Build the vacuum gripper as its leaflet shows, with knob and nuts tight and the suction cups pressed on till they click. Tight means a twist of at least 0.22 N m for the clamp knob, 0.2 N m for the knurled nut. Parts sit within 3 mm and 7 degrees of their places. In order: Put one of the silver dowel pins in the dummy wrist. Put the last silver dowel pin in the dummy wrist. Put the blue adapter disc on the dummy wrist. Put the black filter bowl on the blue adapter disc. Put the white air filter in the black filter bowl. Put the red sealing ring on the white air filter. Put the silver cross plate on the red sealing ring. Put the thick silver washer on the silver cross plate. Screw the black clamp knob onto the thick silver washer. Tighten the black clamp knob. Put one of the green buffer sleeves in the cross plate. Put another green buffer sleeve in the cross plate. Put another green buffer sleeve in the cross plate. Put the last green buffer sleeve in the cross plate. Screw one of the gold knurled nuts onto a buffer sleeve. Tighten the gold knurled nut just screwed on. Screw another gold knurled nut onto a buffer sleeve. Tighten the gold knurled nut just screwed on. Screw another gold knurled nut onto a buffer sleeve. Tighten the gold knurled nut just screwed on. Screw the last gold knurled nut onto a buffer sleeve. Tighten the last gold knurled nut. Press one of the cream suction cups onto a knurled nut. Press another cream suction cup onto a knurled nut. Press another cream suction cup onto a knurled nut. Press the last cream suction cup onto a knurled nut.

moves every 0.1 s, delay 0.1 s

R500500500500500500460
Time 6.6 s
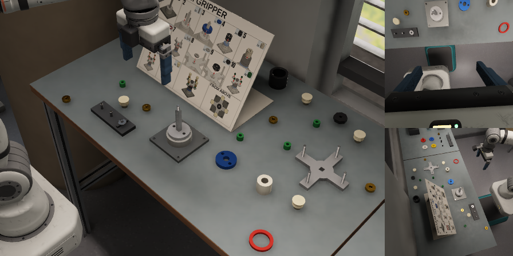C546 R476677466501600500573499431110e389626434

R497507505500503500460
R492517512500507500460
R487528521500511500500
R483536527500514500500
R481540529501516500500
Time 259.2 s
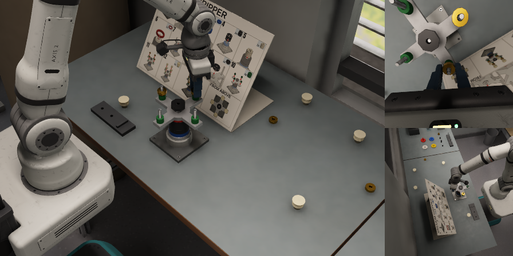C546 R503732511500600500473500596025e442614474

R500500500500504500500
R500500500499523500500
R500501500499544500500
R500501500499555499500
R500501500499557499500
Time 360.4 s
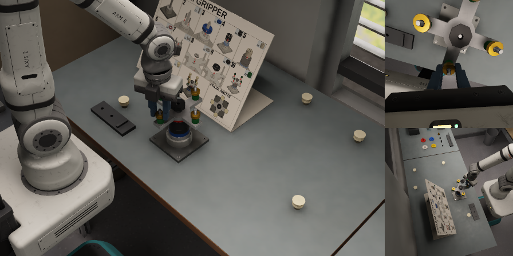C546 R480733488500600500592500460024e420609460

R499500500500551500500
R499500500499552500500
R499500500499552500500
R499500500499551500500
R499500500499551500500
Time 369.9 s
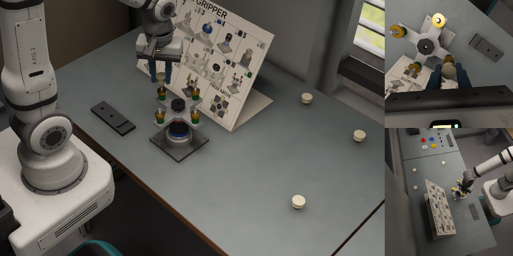C546 R480723511500600499401500513028e422609464

R500500500501500500504
R500500500
R500500500500500500504
hold
R500500500
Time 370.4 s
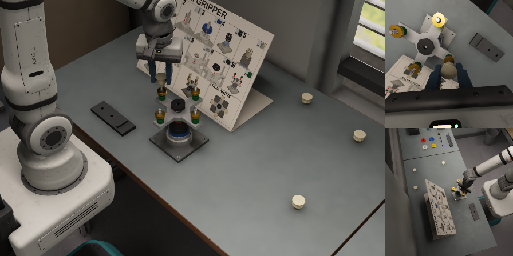C546 R480723511500600500401500513030e422609464

hold
R499501500
R499502500
R500504500
R500505500
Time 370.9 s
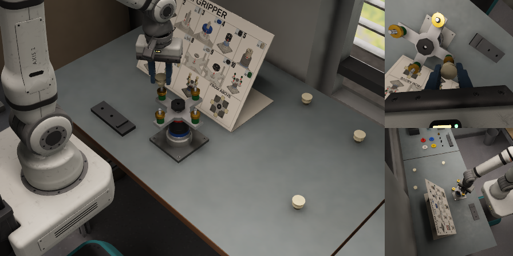C546 R480723511500600500401500513030e423610464

R500504500
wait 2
R500501500500500500490
hold
R500502500
R500504500
R500506500
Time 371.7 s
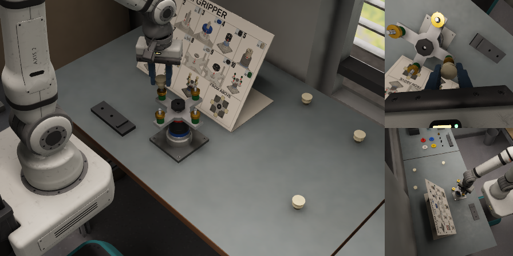C546 R480725511500600500401500513030e423610465

R500507500
R500508500
R500510500
R500511500
hold
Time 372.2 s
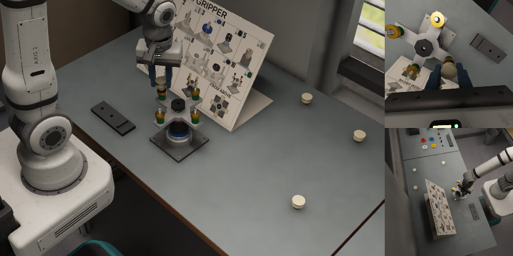C546 R480727511500600500401500513030e424610465

hold
R500504500
R500500500
R500499500
R500498500
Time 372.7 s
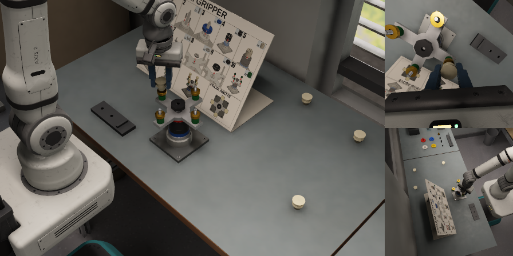C546 R480726511500600500401500513030e424610465

hold
hold
R500498500500500500514
hold
hold
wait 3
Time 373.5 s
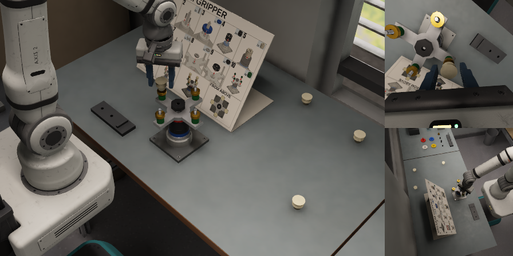C546 R480726511500600500401500513044e424610465

hold
hold
R500489500
R501477499500500500506
R508469493500496500500
R518471486500492500500
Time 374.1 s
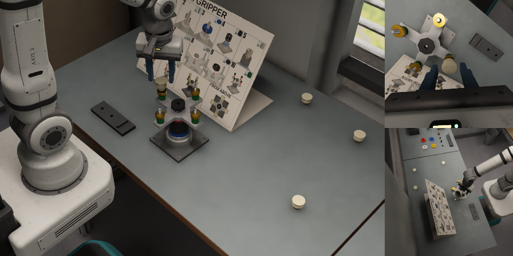C546 R480720511500600500401500513044e422609463

R530485478500487500500
R537501472500484500500
R540512468500482500500
R540517468500482500500
R540519468500482500500
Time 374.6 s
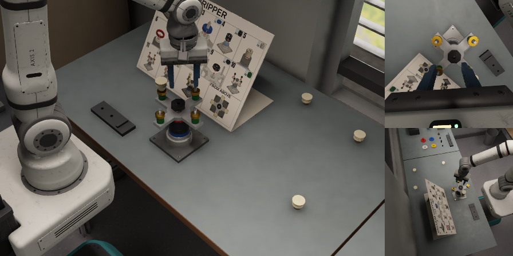C546 R499718496500600500401500483050e428610463

R540520469500482500500
R540520468500482500500
R540520468500482499500
R540519468499482499500
R541520468499482499500
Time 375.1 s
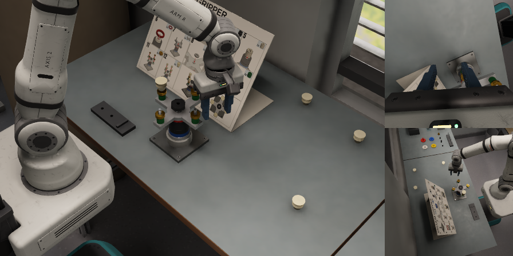C546 R520727480499600500412500453050e447615464

R541520468500482499500
R540520468500482499500
R540519469500482499500
R540520469500482500500
R540520469500482500500
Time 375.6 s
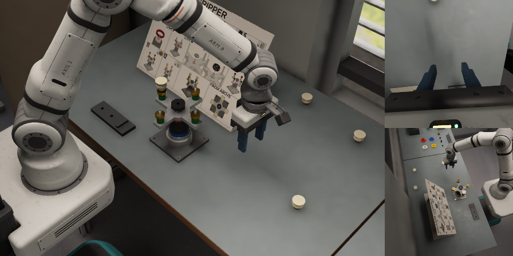C546 R541737463500600501431500427050e467624460

R540520468500482499500
R540520468500482499500
R539521469499482499500
R536524472499484499500
R530527477500487499500
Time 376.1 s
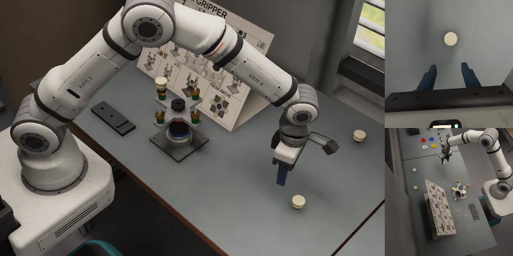C546 R561748447500600500457500410050e485638453

R519527485500491500500
R510523493500495500500
R504513498
hold
hold
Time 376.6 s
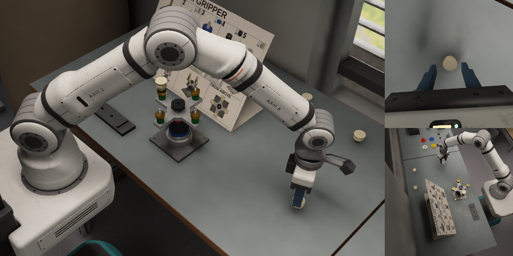C546 R567757443499600500465500406050e492646450

hold
R500508499
R500516498
R500519498
R499517499
R499510500
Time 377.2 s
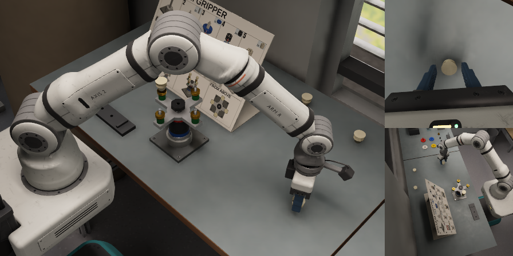C546 R567763443499600500465500406050e494649450

hold
R500500500
R500500500500500500474
hold
hold
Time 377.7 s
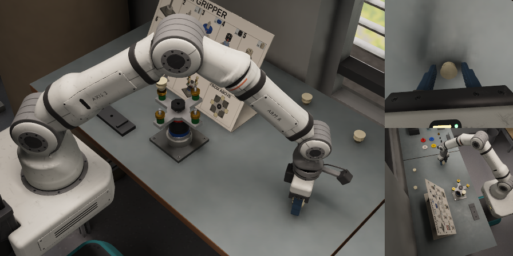C546 R567765443500600500465500406047e495649450

hold
hold
hold
hold
hold
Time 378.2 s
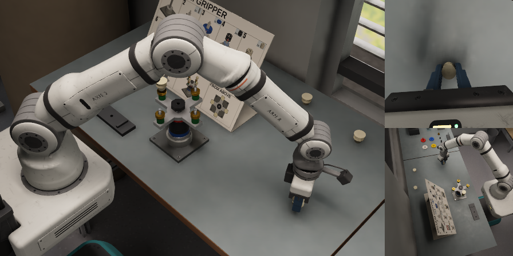C546 R567765443500600500465500406026e495649450

R500495500
R498489501
R492480506500498499500
R483474512500496500500
R473470520500494500500
R465471526500492500500
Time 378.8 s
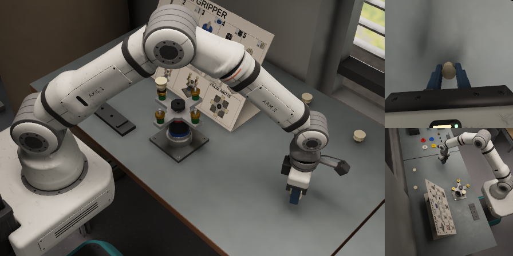C546 R562756446500600500469500405025e487640453

R461472529500492500500
R460472529500492500500
R460472529500491501500
R460472529500491501500
R460473529500491501500
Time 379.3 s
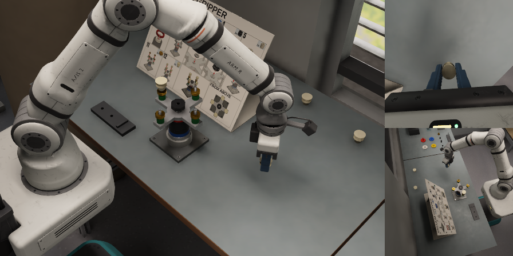C546 R542742461500600500484500401025e467624460

R461473529500491500500
R460473529500492501500
R460472530501492501500
R460473530501491501500
R461473529500491500500
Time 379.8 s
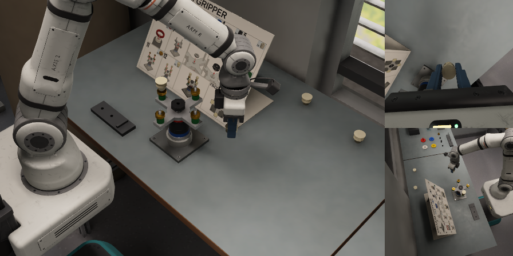C546 R523729474500600500497500400025e449615463

R461478529500492501500
R464484527500492501500
R474498520500494501500
R485509512
R494510505501499501500
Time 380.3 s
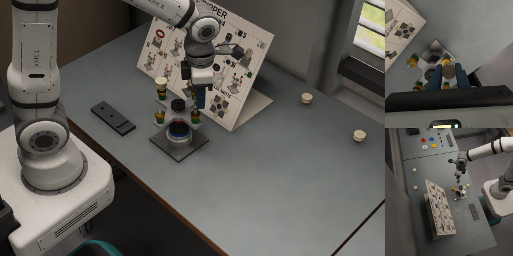C546 R504721488501600499512499401025e432611463

hold
hold
R500500500
R500501500500500500505
R500501499
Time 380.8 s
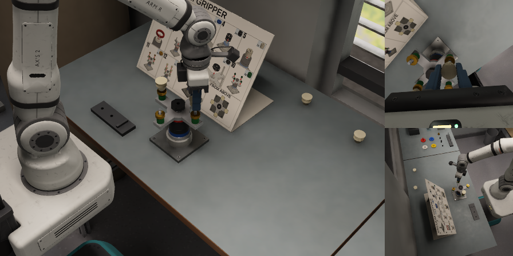C546 R503723489500600500512500401029e432611464

R500502498
R500504498
R500505499
R500504500500500500504
hold
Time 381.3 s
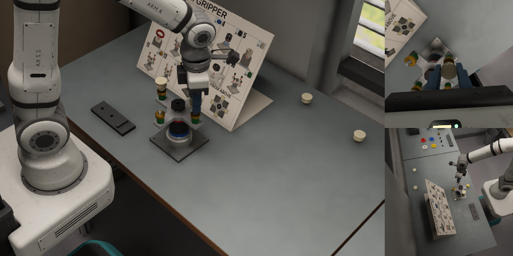C546 R503724489500600500512500401030e433611464

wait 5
R501501500
R500501501
hold
R499501500
hold
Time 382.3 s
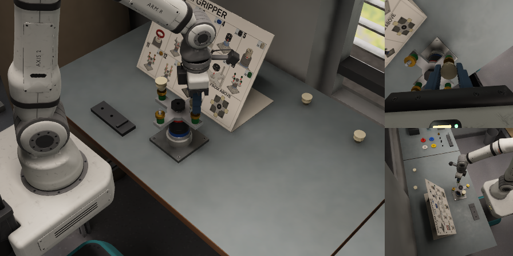C546 R503725489500600500513500401030e433611464

R499501499
hold
R500501499
hold
R501501499
hold
R501501500
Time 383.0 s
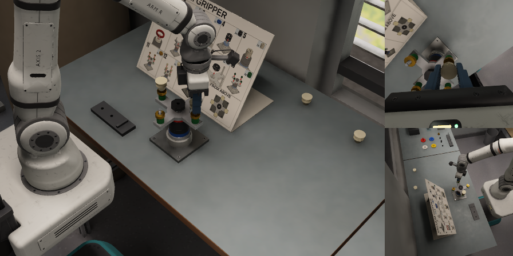C546 R503725489500600501512501401030e433611464

hold
hold
R500501500
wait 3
R501501501
hold
R500501501
R499501501
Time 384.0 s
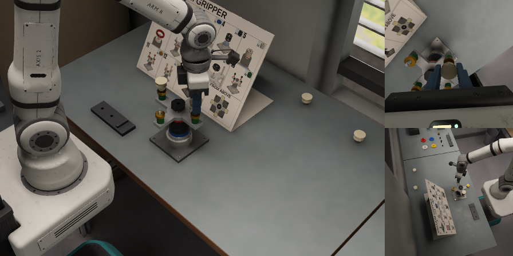C546 R503725489500600500512500401030e433611464

R498501500
R498501499
R499501498
R500501498
R501501498
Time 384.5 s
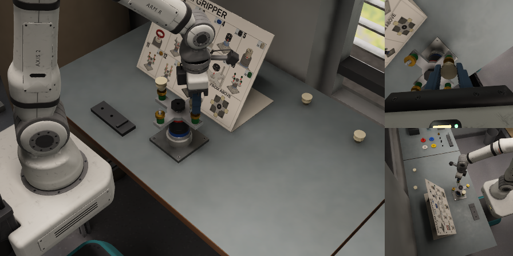C546 R503725488500600501512501401030e432611464

R502501499
hold
R502501500
R501501501
hold
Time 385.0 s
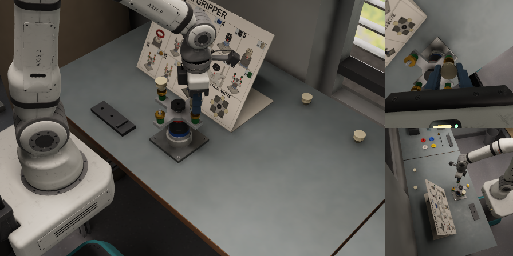C546 R503725489499600500512500401030e433611464

R500501500
hold
hold
R501501501
R502501502
R501501502
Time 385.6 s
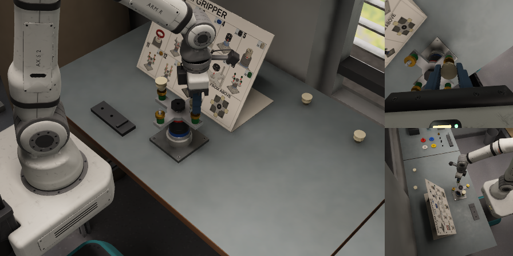C546 R503725489500600500512500401030e433611464

R499501502
R497501501
R497501500
R497501499
R499501498
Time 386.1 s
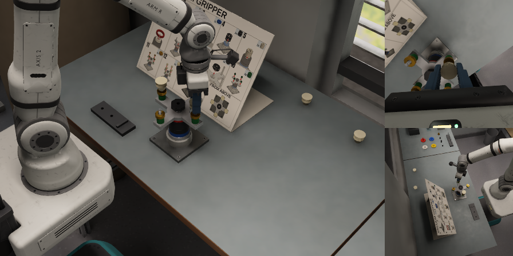C546 R503725489500600500513500401030e432611464

R500501497
R502501497
R503501498
R504501499
R503501501
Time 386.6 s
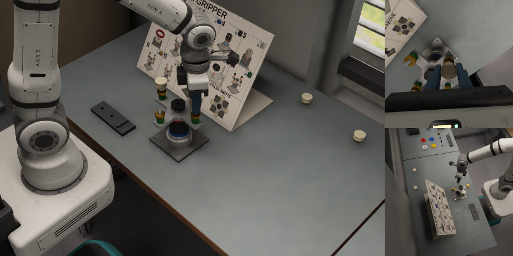C546 R503725488499600501512501401030e433611464

R501501502
R500501501
R499501500
hold
hold
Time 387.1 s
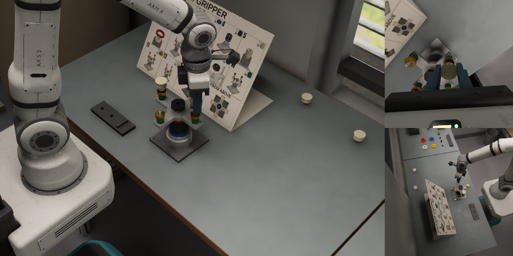C546 R503725489500600500513500401030e433611464

R499501500500500500490
hold
R499503500
R499505500
R499507500
R499508500
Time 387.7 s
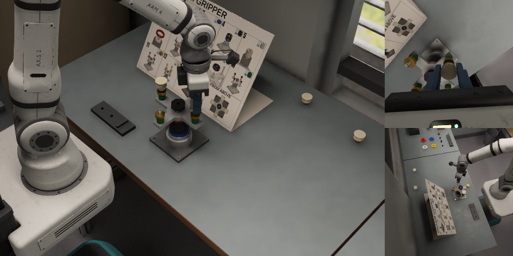C546 R503725489501600500513500401030e433611464

R499509500
R500511500
R500509500
R500508500
hold
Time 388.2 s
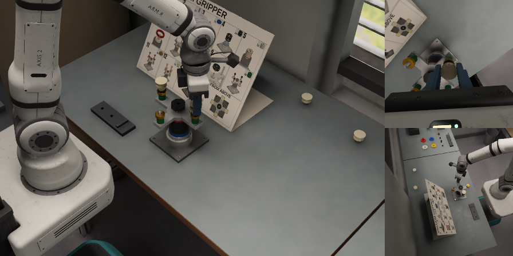C546 R503726489501600500513500401030e434611464

hold
R500504500
R500501500
R500499500
R500498500
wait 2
R500498500500500500514
hold
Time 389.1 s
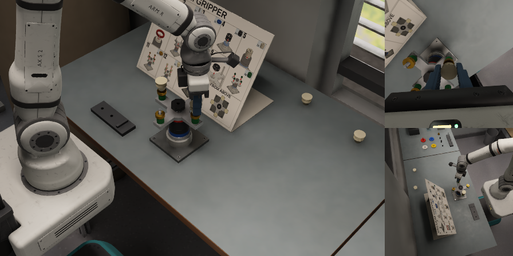C546 R503726489500600500513500401031e434611464

hold
hold
hold
hold
R500489500
R503479500500499500506
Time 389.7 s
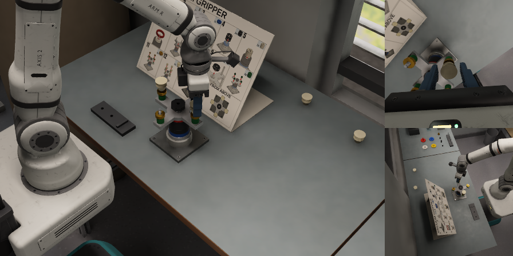C546 R503726489500600500513500401044e433611464

R516479501500496499500
R532489503500492499500
R545503506500487498500
R549513508501485498500
R549517509501484497500
